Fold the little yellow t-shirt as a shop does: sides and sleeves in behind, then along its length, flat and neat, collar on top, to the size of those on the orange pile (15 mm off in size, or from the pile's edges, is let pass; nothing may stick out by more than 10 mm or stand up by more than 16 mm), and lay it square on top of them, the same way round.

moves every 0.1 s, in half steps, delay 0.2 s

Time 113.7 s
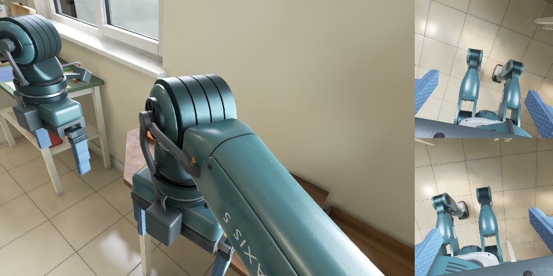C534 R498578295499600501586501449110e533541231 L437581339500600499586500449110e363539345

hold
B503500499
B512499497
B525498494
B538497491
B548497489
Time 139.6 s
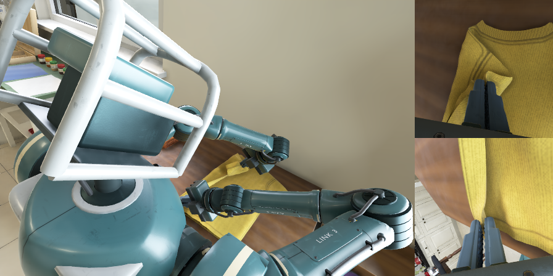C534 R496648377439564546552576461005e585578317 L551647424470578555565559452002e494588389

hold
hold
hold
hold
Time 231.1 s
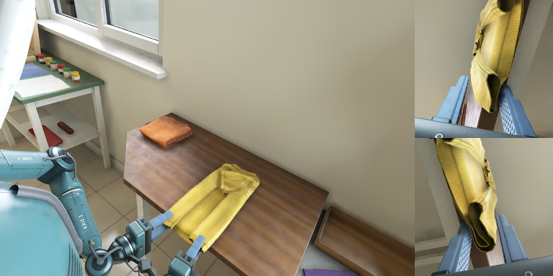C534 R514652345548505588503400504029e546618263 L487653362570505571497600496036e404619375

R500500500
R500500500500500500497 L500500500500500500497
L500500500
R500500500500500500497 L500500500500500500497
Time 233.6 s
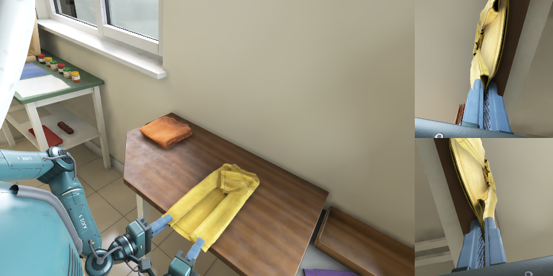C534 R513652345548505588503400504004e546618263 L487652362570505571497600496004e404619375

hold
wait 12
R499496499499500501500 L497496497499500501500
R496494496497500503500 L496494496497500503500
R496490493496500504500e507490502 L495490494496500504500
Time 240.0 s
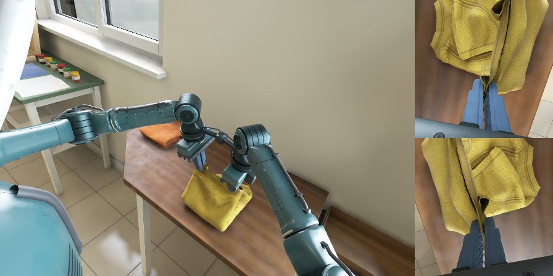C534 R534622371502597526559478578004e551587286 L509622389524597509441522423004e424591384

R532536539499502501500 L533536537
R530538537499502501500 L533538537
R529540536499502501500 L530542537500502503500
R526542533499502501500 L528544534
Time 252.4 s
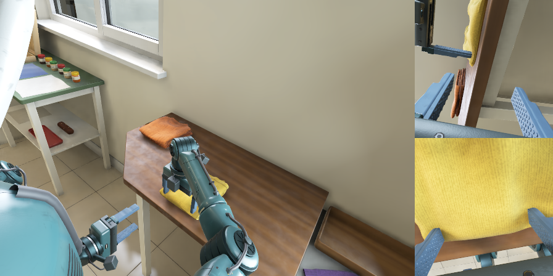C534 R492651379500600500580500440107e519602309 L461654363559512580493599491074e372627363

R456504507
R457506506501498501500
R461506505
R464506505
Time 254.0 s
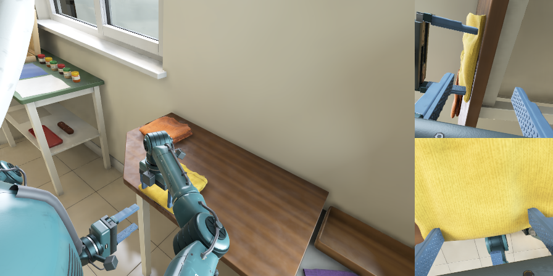C534 R476651382500600500581500441107e507601314 L461654363559512580493599491074e372627363

R505462509500502500500
R514468522
R522478534
R527490543
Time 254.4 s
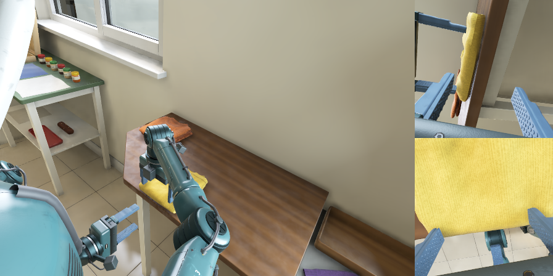C534 R477645383500600500581500441107e507597316 L461654363559512580493599491074e372627363

R527500543500502500500
R522506531
R513506518
R500510508500496500500e491474508
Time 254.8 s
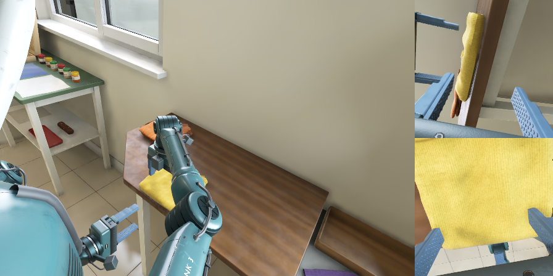C534 R482643392499600499580500440107e500590319 L461654363559512580493599491074e372627363

R500512506e501454510
R510508505501502499500e507460507
R511502503e507478505
hold
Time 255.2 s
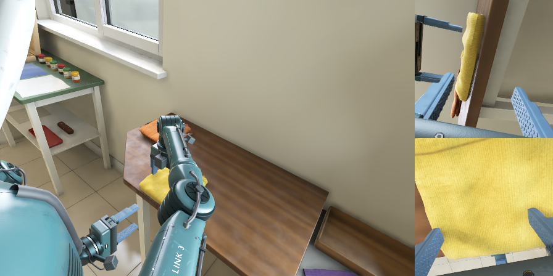C534 R483645394500600500581500442107e499583321 L461654363559512580493599491074e372626363

hold
hold
hold
R501504499
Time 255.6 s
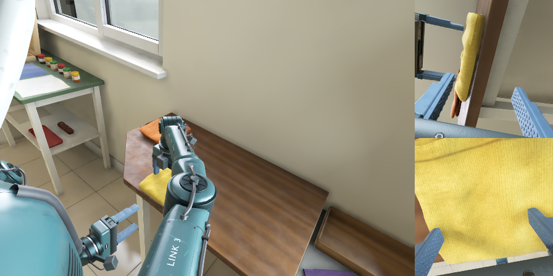C534 R484644394500600500580500440107e500582321 L461654363559512580493599491074e372627363

R501510499
R501512499
hold
hold
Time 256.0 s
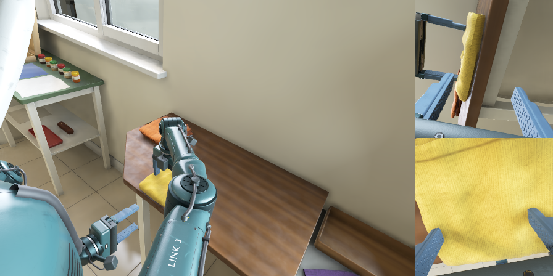C534 R485646394500600500580500440107e500583321 L461654363559512580493599491074e372627363

hold
R501500499503500495500
R501502499510502491500
R501504499516502488500
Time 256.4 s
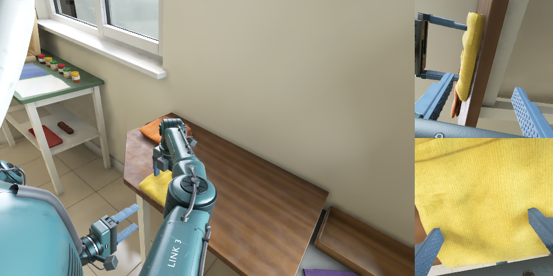C534 R485646394501600501580500440107e501583321 L461654363559512580493599491074e372627363

R500506497515500490500
hold
R500500500503500497500
R500500500
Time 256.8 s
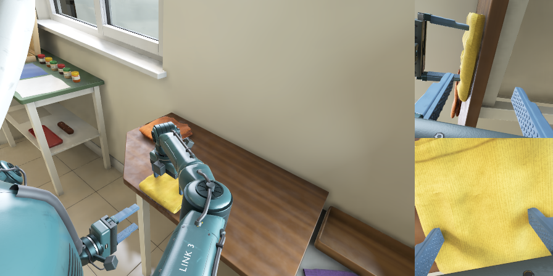C534 R485647393508599510580499440107e508583319 L461654363559512580493599491074e372627363

hold
hold
R501504501504500499500
R501510501506500497500
R500512500506500497500
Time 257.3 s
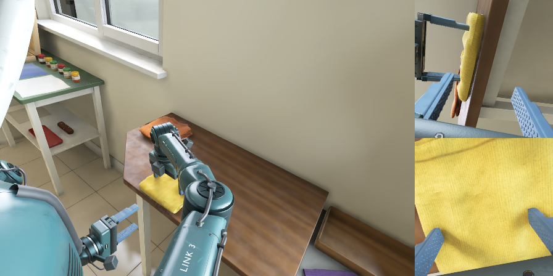C534 R485647394509599511580499440107e508584319 L461654363559512580493599491074e372627363

R497512500
R499512501
R500512500
R500510500
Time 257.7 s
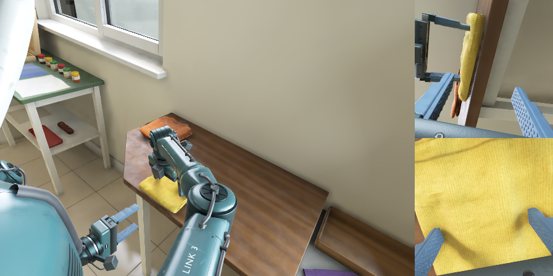C534 R485649394510598514580500440107e509585318 L461654363559512580493599491074e372627363

R500510500
R500510500
R500500500
hold
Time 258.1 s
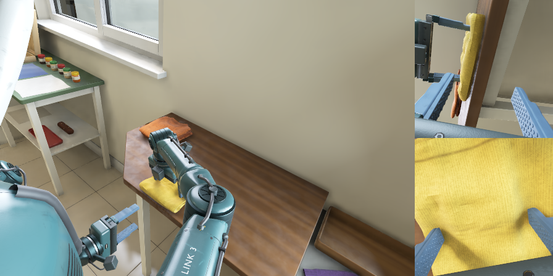C534 R485651394510598514580500440107e509585318 L461654363559512580493599491074e372626363

hold
hold
hold
hold
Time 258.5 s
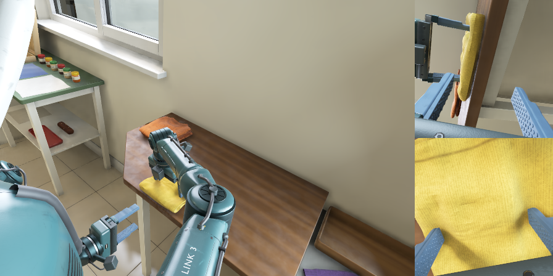C534 R485650394510598514580500440107e509585318 L461654363559512580493599491074e372627363

hold
R500502500
R497502497
R493504493500498500500
R490504485
R486504481
R484506479
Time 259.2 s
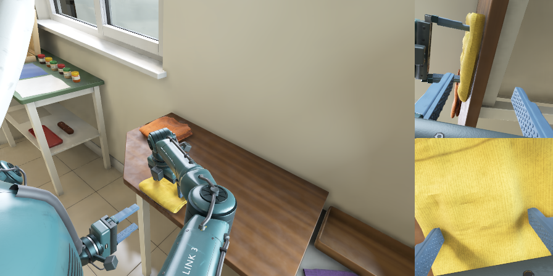C534 R484650392511598514580500441107e510585318 L461654363559512580493599491074e372627363

R484508476
R483506475
R482508473
R483508475
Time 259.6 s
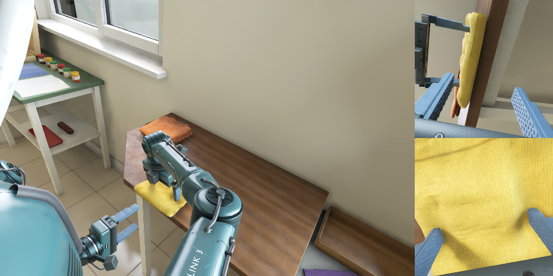C534 R480651388511598514581500441107e513586317 L461654363559512580493599491074e372626363

R484508476
R487508479
R490508482
R492508488
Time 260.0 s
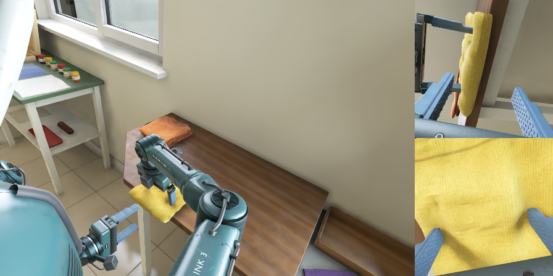C534 R477651384511598515580500441107e515586316 L461654363559512580493599491074e372626363

hold
hold
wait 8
R497508494
R495506491
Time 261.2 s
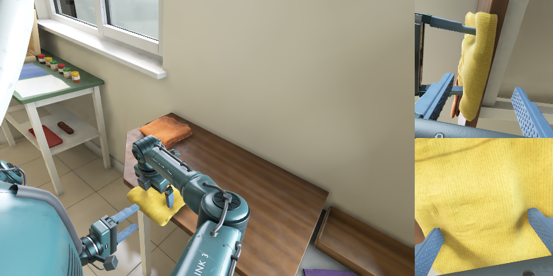C534 R477651383511598514580500441107e515586316 L461654363559512580493599491074e372627363

R495506488
R492506488
R494506490499502501500
R496506493
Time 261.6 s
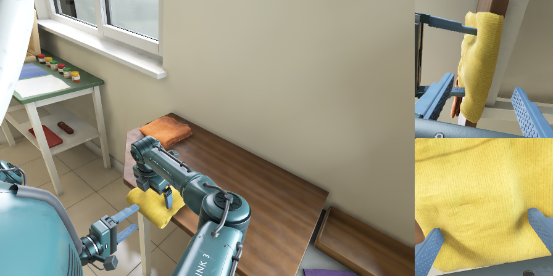C534 R475651381511598514580500441107e516586316 L461654363559512580493599491074e372627363

R499506496499500501500
hold
R499506499
hold
hold
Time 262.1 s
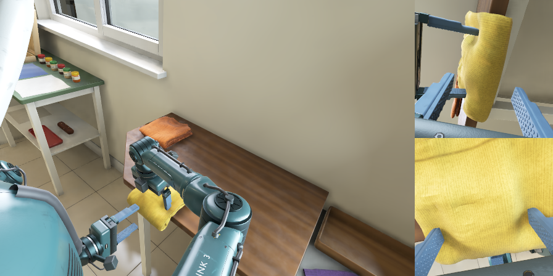C534 R475651381510599514580500440107e516587315 L461654363559512580493599491074e372627363

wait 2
L507502507500500500510
L512504513501500499500
L516504521
L518504524501500499500
L520502528503500497500
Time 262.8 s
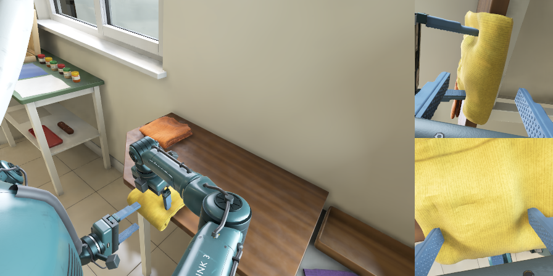C534 R475651381510599514580500440107e516587315 L463655365559511580493599491084e373626364

L521500530
L521500530503500497500
L518500527
L514500522501500499500
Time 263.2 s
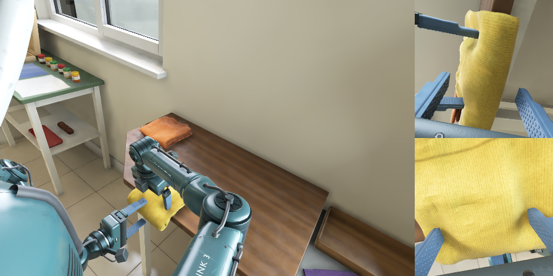C534 R475651381510599514580500440107e516587315 L467655371559509580495600493084e376626365

L513500518
L509500510
hold
hold
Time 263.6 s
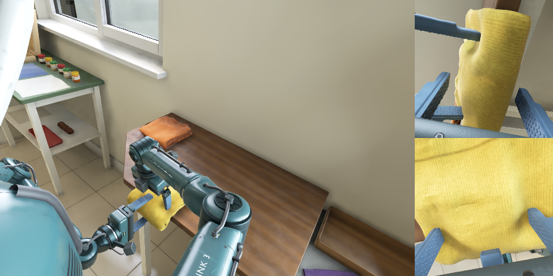C534 R475651381510599514580500440107e516587315 L471655375559507580496600494084e377626366

hold
hold
hold
L497502500
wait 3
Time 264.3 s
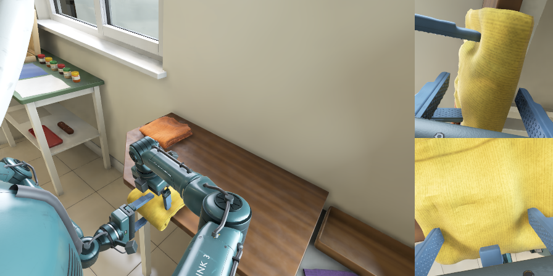C534 R475651381510599514580500440107e516587315 L470655375559507580496600494084e377626366

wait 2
L504498499501500499496
L508494500503500497500
L506490500503500497496
L501490501e504494507
L500492500500502500496
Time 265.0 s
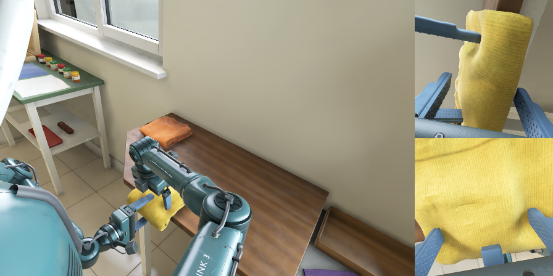C534 R475651381510599514580500440107e516587315 L471655375560506580497600495076e378626366

L500492500
L500494500500500500496
L500496500
L500498500500500500496
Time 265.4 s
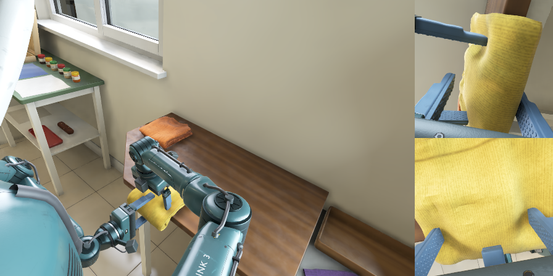C534 R475651381510599514580500440107e516587315 L471653375560505580497600496068e378625367

hold
L500500500500500500496
hold
L500500500500500500496
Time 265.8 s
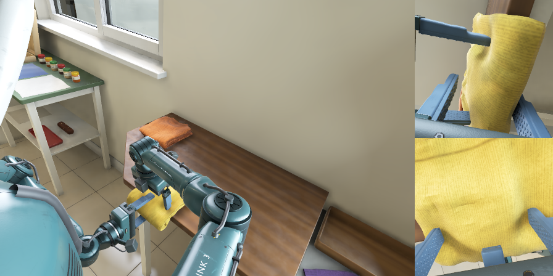C534 R475651381510599514580500440107e516587315 L471652375560505580497600496060e378625367

hold
L500500500500500500496
hold
L500500500500500500496
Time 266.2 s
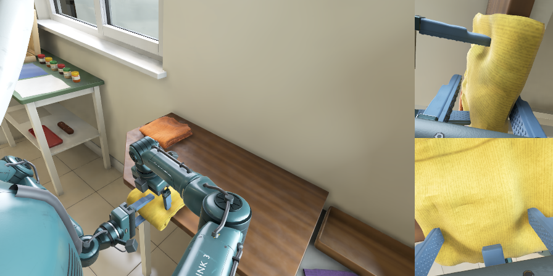C534 R475651381510599514580500440107e516587315 L471652375560505580497600496052e378625367

hold
L500500500500500500496
hold
L500500500500500500496
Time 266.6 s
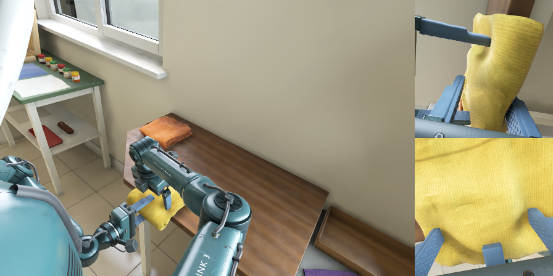C534 R475651381510599514580500440107e516587315 L471652375560505580497600496044e378625367

hold
L500502500500500500496
hold
L500500500500500500496
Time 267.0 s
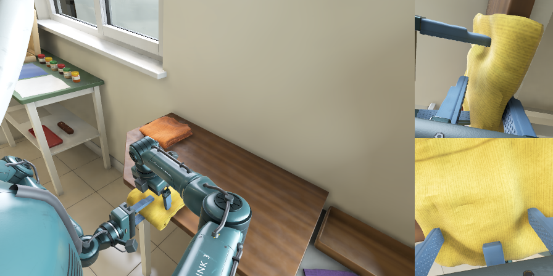C534 R475651381510599514580500440107e516587315 L471652375560505580497600496036e378625367

hold
L501500501500500500496
hold
L500500500500500500496
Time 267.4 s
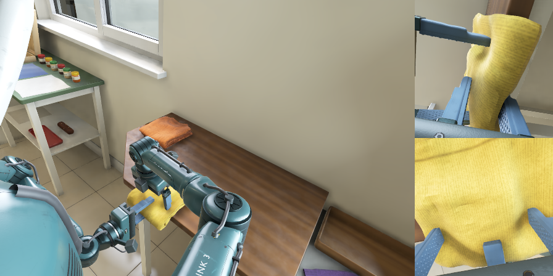C534 R475651381510599514580500440107e516587315 L471652375560505580497600496028e378625367

L500500500
L500500500500500500496
hold
L500500500500500500496
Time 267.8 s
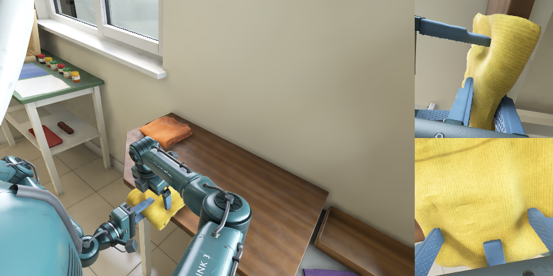C534 R475651381510599514580500440107e516587315 L471652375560505580497600496021e378625367

hold
L500500500500500500497
hold
hold
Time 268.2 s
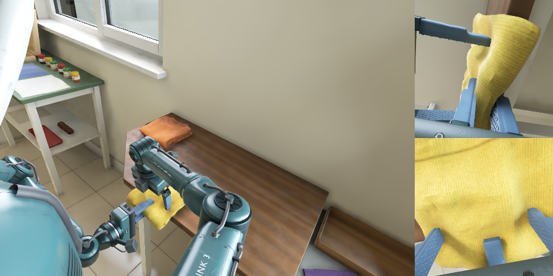C534 R475651381510599514580500440107e516587315 L471652375560505580497600496014e378625367

L500500500500500500497
L500500500500500500497
L500500500500500500497
hold
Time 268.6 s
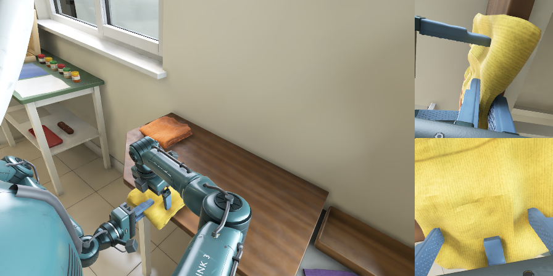C534 R475651381510599514580500440107e516587315 L471652375560505580497600496011e378625367

hold
hold
L500502500500500500497
L500502500500500500506
L500500500500500500506
